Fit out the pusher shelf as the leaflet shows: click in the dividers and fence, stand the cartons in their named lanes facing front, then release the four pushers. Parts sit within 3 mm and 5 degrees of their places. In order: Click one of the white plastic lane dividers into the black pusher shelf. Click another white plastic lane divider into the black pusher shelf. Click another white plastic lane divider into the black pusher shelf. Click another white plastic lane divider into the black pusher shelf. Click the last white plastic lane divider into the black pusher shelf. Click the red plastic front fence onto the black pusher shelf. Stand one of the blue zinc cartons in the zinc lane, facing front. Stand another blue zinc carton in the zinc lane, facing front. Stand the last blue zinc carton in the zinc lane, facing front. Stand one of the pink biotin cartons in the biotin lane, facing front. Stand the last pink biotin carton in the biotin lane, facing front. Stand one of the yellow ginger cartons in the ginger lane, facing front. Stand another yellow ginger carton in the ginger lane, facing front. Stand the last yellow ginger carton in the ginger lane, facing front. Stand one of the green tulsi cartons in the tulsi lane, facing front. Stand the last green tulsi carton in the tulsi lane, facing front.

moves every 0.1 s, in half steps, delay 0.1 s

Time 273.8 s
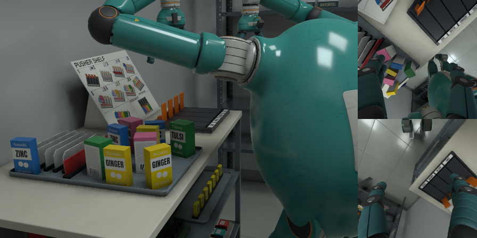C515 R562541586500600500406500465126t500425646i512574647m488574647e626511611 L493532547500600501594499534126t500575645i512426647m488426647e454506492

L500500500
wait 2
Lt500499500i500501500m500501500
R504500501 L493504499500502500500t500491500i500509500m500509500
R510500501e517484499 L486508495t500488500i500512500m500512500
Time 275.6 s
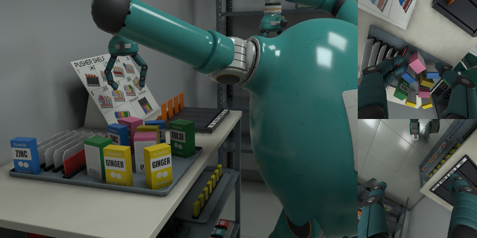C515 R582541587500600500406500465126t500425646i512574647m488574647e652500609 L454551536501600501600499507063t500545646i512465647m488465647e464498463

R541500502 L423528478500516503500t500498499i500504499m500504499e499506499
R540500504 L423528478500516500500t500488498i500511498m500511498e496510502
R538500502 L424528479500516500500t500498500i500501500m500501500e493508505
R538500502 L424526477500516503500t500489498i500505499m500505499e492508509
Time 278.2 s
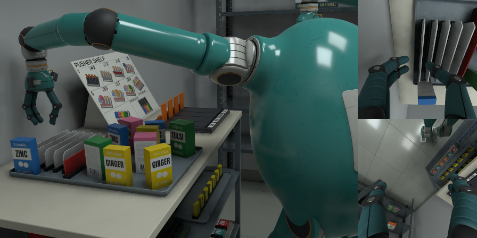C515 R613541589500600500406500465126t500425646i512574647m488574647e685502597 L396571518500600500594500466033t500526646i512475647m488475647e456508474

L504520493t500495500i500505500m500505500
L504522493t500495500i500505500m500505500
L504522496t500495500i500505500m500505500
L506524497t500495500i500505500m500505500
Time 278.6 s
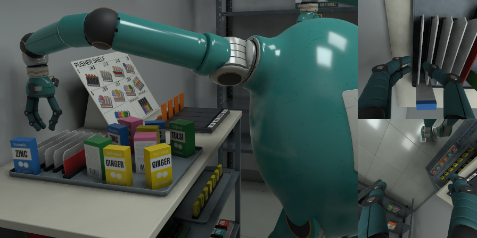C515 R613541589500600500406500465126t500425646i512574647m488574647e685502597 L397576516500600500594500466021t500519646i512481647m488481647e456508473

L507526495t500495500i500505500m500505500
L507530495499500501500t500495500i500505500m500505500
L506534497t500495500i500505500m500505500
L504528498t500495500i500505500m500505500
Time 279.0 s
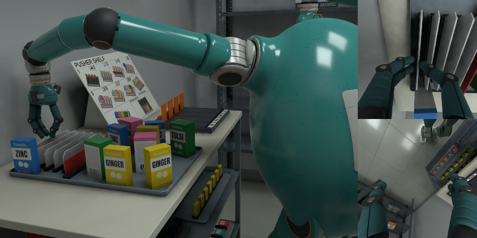C515 R613541589500600500406500465126t500425646i512574647m488574647e685502597 L398581515499600499594501466010t500513646i512486647m488486647e456508473

L503516500t500495500i500506500m500506500
L501506501t500495500i500506500m500506500
L500504500t500499500i500506500m500506500
L500502500t500489494i500508496m500508496
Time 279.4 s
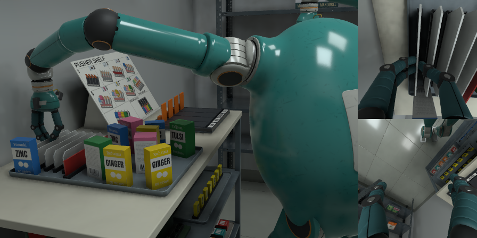C515 R613541589500600500406500465126t500425646i512574647m488574647e685502597 L398585515499600499594501466000t500509646i512491647m488491647e456508473

L500500500t500477486i500516491m500516491
L500488500t500469479i500522486m500522486
L500466500i500522487m500522487
L503434503500498500500t500471481
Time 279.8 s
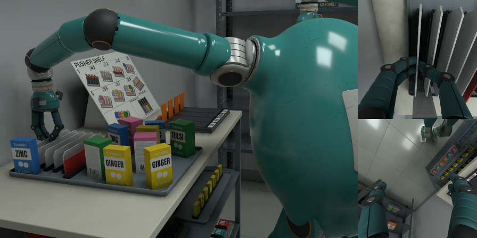C515 R613541589500600500406500465126t500425646i512574647m488574647e685502597 L398585515499600499594501466000t500507645i512493646m488493646e456508473

L506408505500496500500i500522488m500522488
L522388515501488501500t500472482
L547378529501478501500
L577394543499466501500e513486480
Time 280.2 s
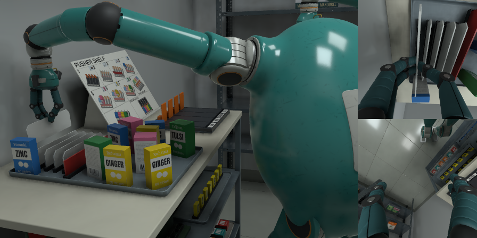C515 R613541589500600500406500465126t500425646i512574647m488574647e685502597 L401566517499600500595501470000t500507645i512493646m488493646e459504470

L599420555499454501500
L610452563500448503500
L619478565500444503500
L621494567500444500500
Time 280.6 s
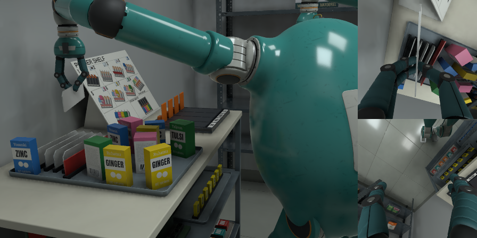C515 R613541589500600500406500465126t500425646i512574647m488574647e685502597 L420548528496600499600504502000t500507645i512493646m488493646e461501466

L622502568500444500500
L619512568500444500500
L619524568500444500500
L621542567499442501500
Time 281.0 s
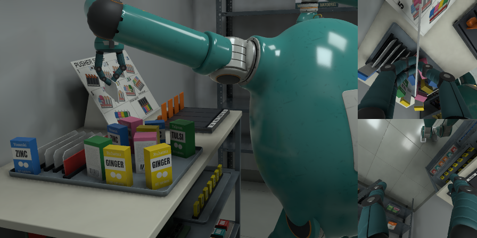C515 R613541589500600500406500465126t500425646i512574647m488574647e685502597 L446548543494600498590506542000t500507645i512493646m488493646e458503472

L621560567499442501500
L621580567499442501500e476552603
L618592564499444499500
L607586557499448499500
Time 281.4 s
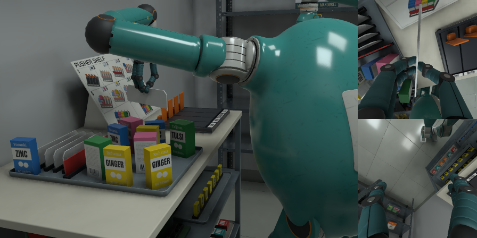C515 R613541589500600500406500465126t500425646i512574647m488574647e685502597 L472561558493600495565509575000t500507645i512493646m488493646e452513491

L589570548499456499500
L564550534500468500500
L538530521500480500500
L519514509
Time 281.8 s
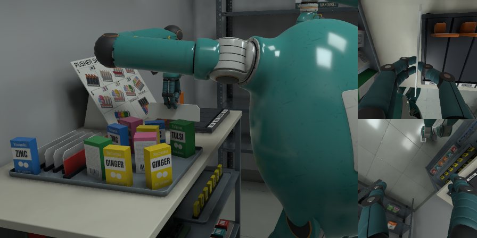C515 R613541589500600500406500465126t500425646i512574647m488574647e685503597 L491576569495600492538509592000t500507645i512493646m488493646e452524512

hold
hold
hold
hold
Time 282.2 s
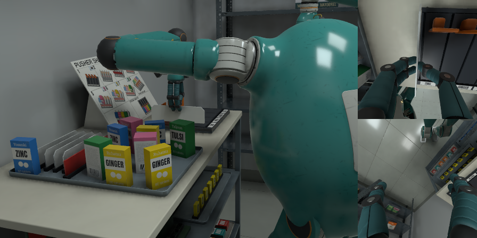C515 R613541589500600500406500465126t500425646i512574647m488574647e685503597 L493578570496600492534509593000t500507645i512493646m488493646e453526514

L499504507501498499500
L498510511504498498500
L499514510
L499516507
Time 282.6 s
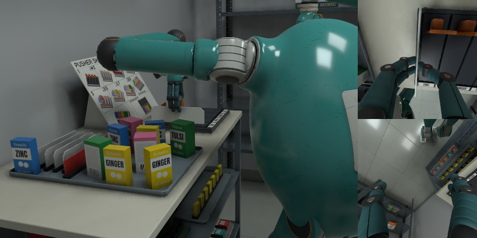C515 R613541589500600500406500465126t500425646i512574647m488574647e685503597 L493580571496600494534507594000t500506645i512493646m488493646e453526514

L499516504
L500518500
L500522500
L500524500
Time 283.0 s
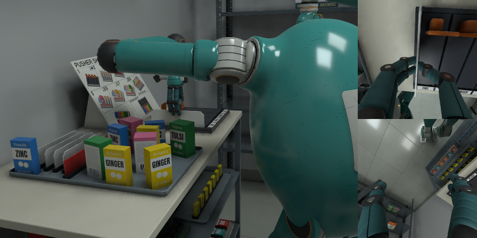C515 R613541589500600500406500465126t500425646i512574647m488574647e685503597 L493584572496600494534507594000t500506645i512493646m488493646e453528515

L500522500501500499500
L501520499
L500508497
R499500501 L501494499
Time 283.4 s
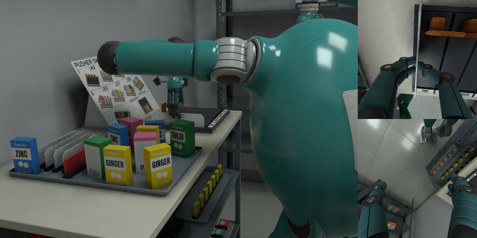C515 R614541589500600500406500465126t500425646i512574647m488574647e685503597 L493586572497600495534506594000t500506644i512493646m488493646e453529514

L501492499
L501492499
hold
hold
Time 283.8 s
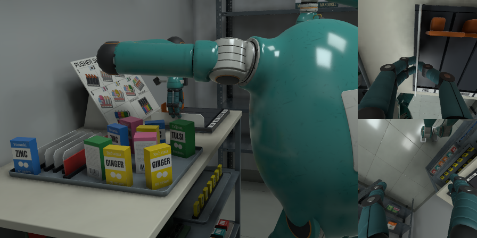C515 R613541589500600500406500465126t500425646i512574647m488574647e685503597 L493585572497600494534507594000t500507645i512493646m488493646e453529514

L501496499t500478487i500517491m500517491
L501498499t500492496i500506497m500506497
Lt500501500i500499500m500499500
Lt500502500i500498500m500498500
L500494500t500503500i500497500m500497500
L500488500t500503500i500496500m500496500
L500478500t500511500i500490500m500490500
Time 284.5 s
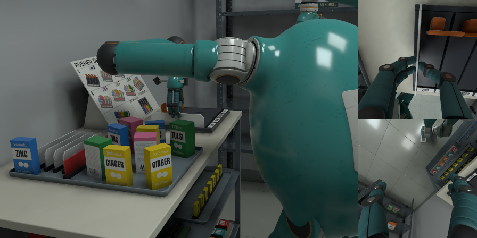C515 R613541589500600500406500465126t500425646i512574647m488574647e685503597 L493585572497600494534506594002t500510645i512490646m488490646e453529514

L499466499t500510500
L491444495500504500500
L478430488500510500500t500503500
L452442472500524500500
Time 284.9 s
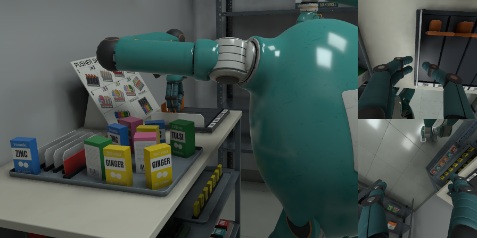C515 R613541589500600500406500465126t500425646i512574647m488574647e685503597 L492577572497600494535506593021t500519645i512482646m488482646e453525513

L426464454500536500500
L401484437500548500500
L388496427501556499500
L380500423501560499500
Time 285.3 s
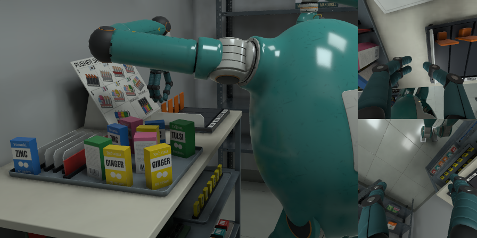C515 R614541589500600500406500465126t500425646i512574647m488574647e685503597 L481568564496600495553506585023t500520645i512481647m488481647e451518497

L380498423501562499500
L382500425501562499500
L379500425501562499500e536454430
L379500425501562499500e529470448
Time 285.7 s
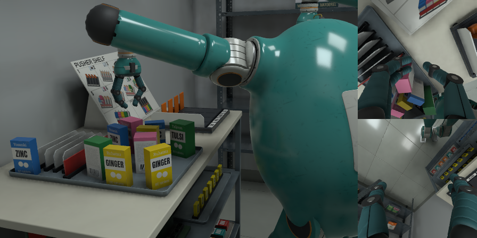C515 R614541589500600500406500465126t500425646i512574647m488574647e685503597 L452568545496600497587505549023t500520645i512481647m488481647e458504473

L382500425501562499500
L380504423499560499500
L379510425499560499500
L391526433501556499500
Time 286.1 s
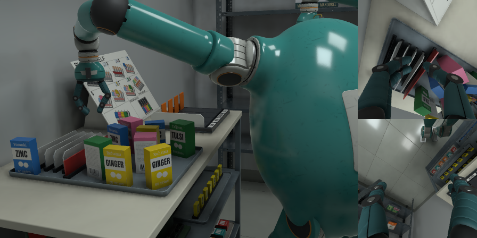C515 R614541589500600500406500465126t500425646i512574647m488574647e685502597 L426568528497600499600503506023t500520645i512481647m488481647e463499465

L408540441500550500500
L433538458499536501500
L459528476499522501500
L483514489500510500500
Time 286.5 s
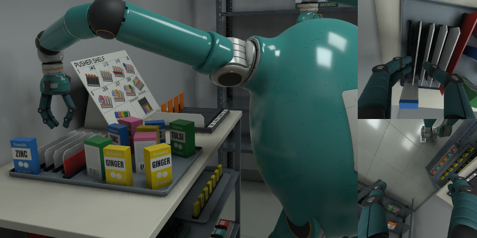C515 R613541589500600500406500465126t500425646i512574647m488574647e685502597 L406574515499600500596501471023t500520645i512481647m488480647e461502467

L496504496500504500500
hold
hold
L503510500t500497500i500504500m500504500
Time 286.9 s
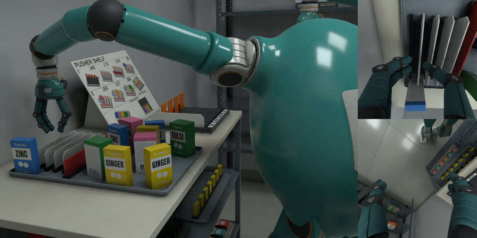C515 R614541589500600500406500465126t500425646i512574647m488574647e685502597 L404576514499600499594501467023t500520645i512481647m488480647e460503468

L504520498t500496500i500505500m500505500
L506528497t500496500
L508534497t500496500i500505500m500505500
L508534497t500496500i500505500m500505500
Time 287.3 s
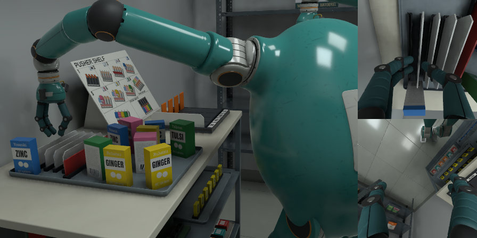C515 R613541589500600500406500465126t500425646i512574647m488574647e685502597 L404580513499600499594501466016t500517645i512484647m488484647e460503468

L504526498t500496500i500505500m500505500
L501516499t500496500i500505500m500505500
Lt500496500i500505500m500505500
Lt500496500i500505500m500505500
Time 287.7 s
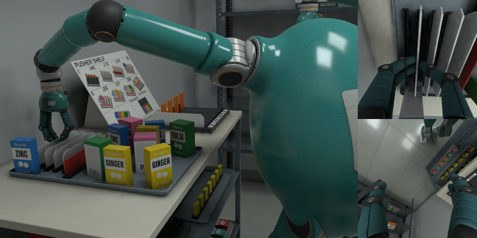C515 R613541589500600500406500465126t500425646i512574647m488574647e685502597 L405586513499600499594501467006t500512645i512490647m488490647e459504468

L500496500t500496500i500505500m500505500
L500484500t500496498i500504498m500504498
L500468503t500484492i500512494m500512494
L506440505500498500500t500474484i500520488m500520488
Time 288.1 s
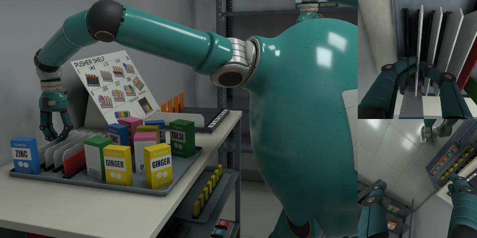C515 R613541589500600500406500465126t500425646i512574647m488574647e685502597 L405584513499600499594501466000t500510646i512493647m488493647e460503468

L513414512500494500500t500472482i500522487m500522487e513488482
L534390528499484501500i500522487m500523487
L557384547499472501500i500522488
L579396561500462503500
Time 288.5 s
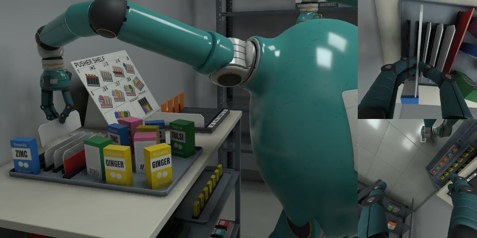C515 R613541589500600500406500465126t500425646i512574647m488574647e685503597 L409567516498600499596502472000t500508644i512494646m488494646e462500465

L595422573501454501500
L601454579500450500500
L604478582500448500500
L604494582500450500500
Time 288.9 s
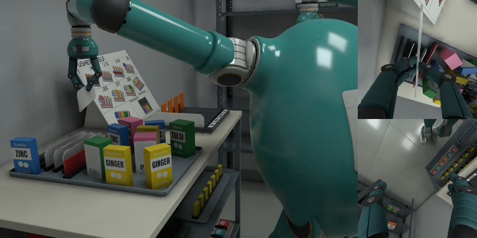C515 R614541589500600500406500465126t500425646i512574647m488574647e685503597 L429549531496600499600504505000t500508644i512494646m488494646e463499466

L606500583501448501500
L606502583501448501500
L606500583499448501500e464554599
L606500583499448501500
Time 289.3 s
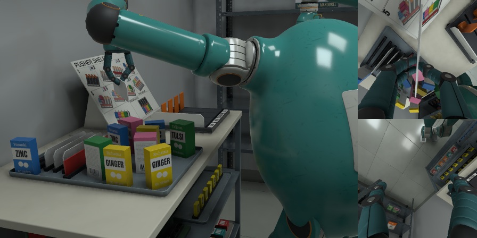C515 R613541589500600500406500465126t500425646i512574647m488574647e685503597 L451549549494600498591506541000t500508644i512494646m488494646e456507478

L607500584500448500500
L606502583500448500500e501520620
L604502582497448500500e518488614
L601510579497450500500e529476608
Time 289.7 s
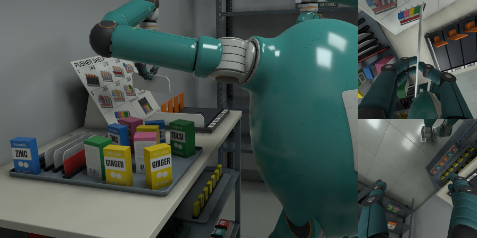C515 R613541589500600500406500465126t500425646i512574647m488574647e685503597 L474549568495600496569506572000t500508644i512494646m488494646e452515504

L595524573499452501500e534482599
L576544559500462500500e529500578
L557560544501472499500
L532580524501482499500
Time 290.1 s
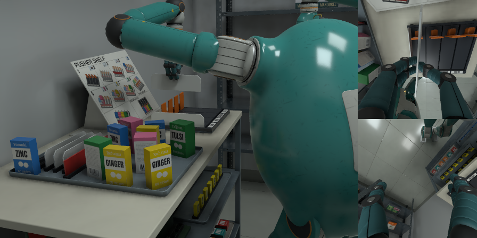C515 R614541589500600500406500465126t500425646i512574647m488574647e685503597 L492552582495600493543508590000t500508644i512494646m488494646e459512526

L513590509
L504584501
L500568500
L500544500
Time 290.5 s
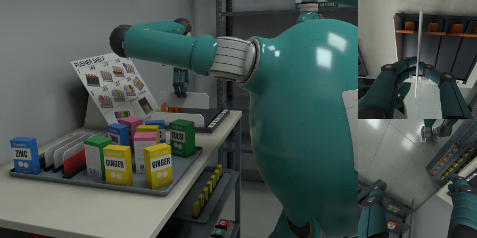C515 R613541589500600500406500465126t500425646i512574647m488574647e685503597 L498572587496600493534508594000t500508644i512494646m488494646e460520530

L501526499
L500512500
hold
L500500500
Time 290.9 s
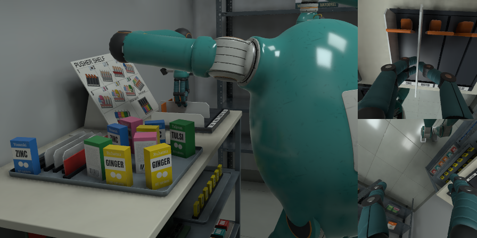C515 R613541589500600500406500465126t500425646i512574647m488574647e685503597 L498579587496600493534507594000t500508644i512494646m488494646e459523530

hold
L499502499
L499508499497498503500
L500516497496498504500
L501520499497500503500
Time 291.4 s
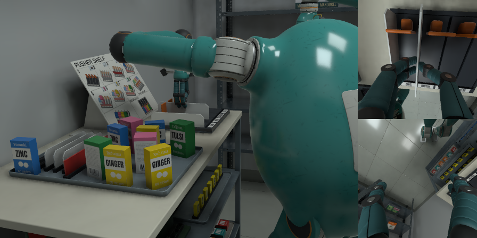C515 R613541589500600500406500465126t500425646i512574647m488574647e685503597 L498580587496600493533508594000t500508644i512494646m488494646e459523530

L500520500
L500522500
L500524500
L500522500
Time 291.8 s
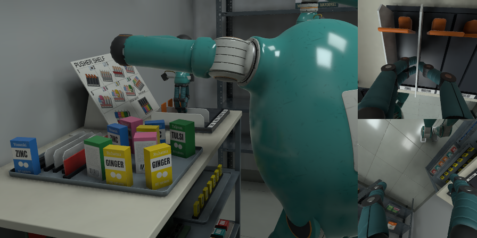C515 R613541589500600500406500465126t500425646i512574647m488574647e685503597 L498585587494599491533510594000t500508644i512494646m488494646e460525531

L501520499
L500508497
L501494499
L501492499
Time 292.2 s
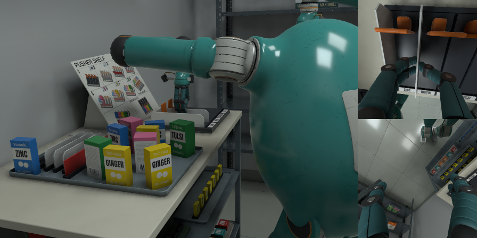C515 R614541589500600500406500465126t500425646i512574647m488574647e685503597 L498586587494600492533510594000t500508644i512494646m488494646e459526531

L501492499
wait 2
L501496499t500479488i500517491m500517491
L501498499t500493497i500506498m500506498
Lt500501500i500499500m500499500
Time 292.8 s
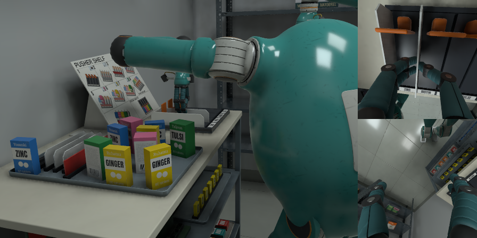C515 R613541589500600500406500465126t500425646i512574647m488574647e685503597 L498585587494599491533510594000t500508644i512494646m488494646e459526531

L501496499t500502500i500498500m500498500
L501494499t500503500i500497500m500497500
L501490499t500503500i500496500m500496500
L500478500t500510500i500489500m500489500
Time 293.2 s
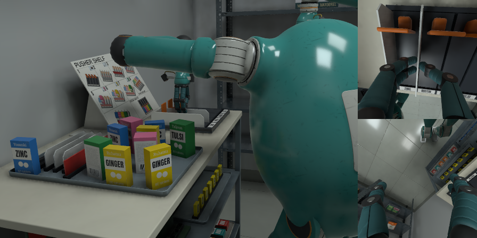C515 R613541589500600500406500465126t500425646i512574647m488574647e685503597 L498585587494599492533510594003t500512645i512492646m488492646e459526531

L500466500
L497458500t500506500i500492500e501474496
L491456495500504500500
L474468479500514500500
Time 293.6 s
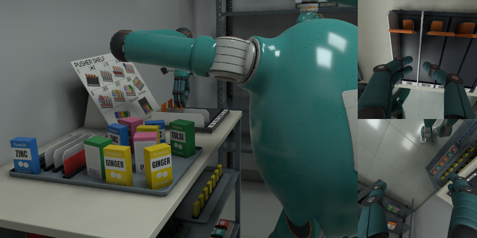C515 R613541589500600500406500465126t500425646i512574647m488574647e685503597 L498577587494600492533510594021t500520645i512482646m488482646e460522531

L453488460500524500500m500499500
L426498438501536499500
L407500421503548497500t500500501
L397500411503552497500
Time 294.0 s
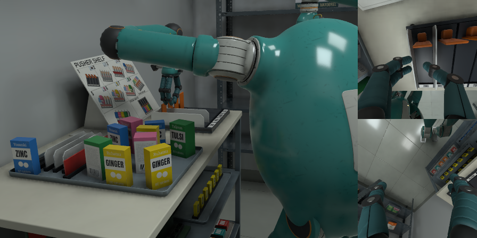C515 R613541589500600500406500465126t500425646i512574647m488574647e685502597 L485574576493600494553509584022t500520645i512481646m488481646e455519519

L395498410501554499500
L392498407501556499500
L391498409500558497500
L391500409500556497500
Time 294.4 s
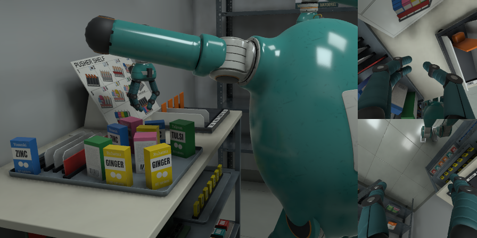C515 R613541589500600500406500465126t500425646i512574647m488574647e685502597 L462574556493600498582507556023t500520646i512481646m488481646e453512488

L393500410500556497500
L393498410500556497500e535470423
L391500409500556497500e531480436
L391500409500556497500
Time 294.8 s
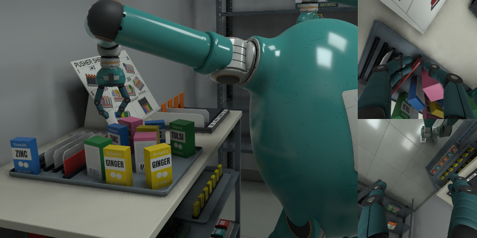C515 R614541589500600500406500465126t500425646i512574647m488574647e685503597 L442574538495600499597505523023t500520646i512481646m488481646e460503468

L391500409500556497500
L400502417497552497500
L416504429499546499500
L441512449499534499500
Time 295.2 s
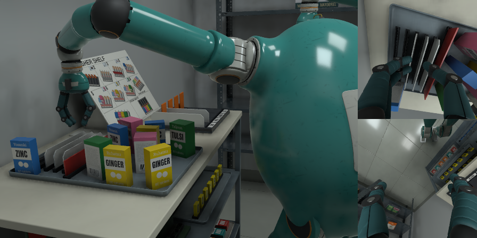C515 R613541589500600500406500465126t500425646i512574647m488574647e685502597 L417574517498600500598502480023t500520646i512481646m488481646e464501460

L463518469497520500500
L484512488499510501500
hold
L500500500
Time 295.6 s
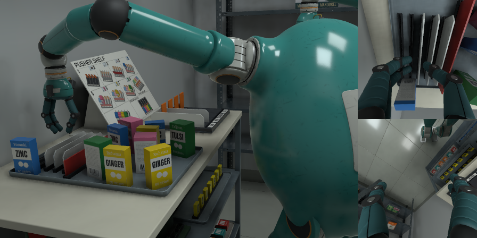C515 R613541589500600500406500465126t500425646i512574647m488574647e685503597 L410576511499600500594501467023t500520646i512481646m488481646e463502461

hold
L501504501t500495500i500504500m500504500
L504512498t500494500i500505500
L507522495499500499500t500494500m500504500
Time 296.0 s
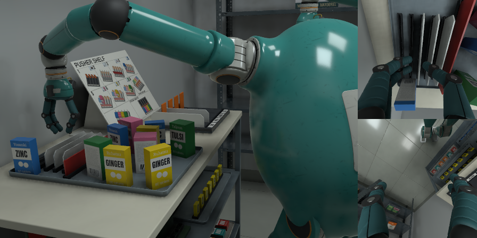C515 R613541589500600500406500465126t500425646i512574647m488574647e685502597 L411577511498600500594501467021t500520646i512481646m488481646e463502461

L508534497t500494500i500505500m500504500
L506538500t500494500i500505500m500504500
L504532498t500494500i500505500m500504500
L504520498t500494500i500505500m500505500
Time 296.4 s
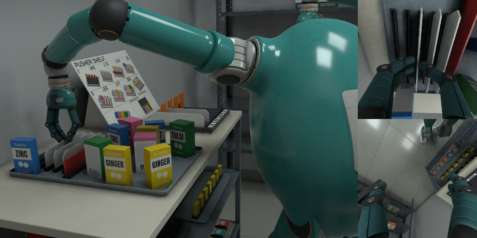C515 R613541589500600500406500465126t500425646i512574647m488574647e685502597 L412584510499600499594501466007t500511646i512488647m488487646e463502462

L503510500t500495500i500505500m500505500
L500506500t500499500i500502500m500505500
L500502500t500498499m500501500
L500498500t500487494i500509496m500508497
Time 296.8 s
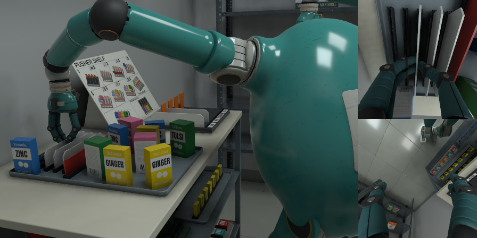C515 R614541589500600500406500465126t500425646i512574647m488574647e685502597 L412586510499600499594501466000t500508646i512491647m488490647e462502462

L500488500t500476486i500518491m500516492e501504493
L500470500t500469479i500524486m500523487
L505438507500498500500t500471480
L513412515500492500500t500472481i500524487
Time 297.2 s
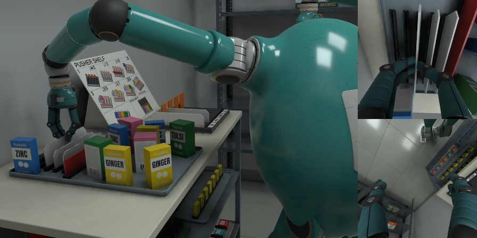C515 R613541589500600500406500465126t500425646i512574647m488574647e685502597 L413581510499600499594501467000t500505645i512492646m488491646e463502461

L533402532501484501500
L553408551501474501500
L574432573500464500500
L588460588500458500500
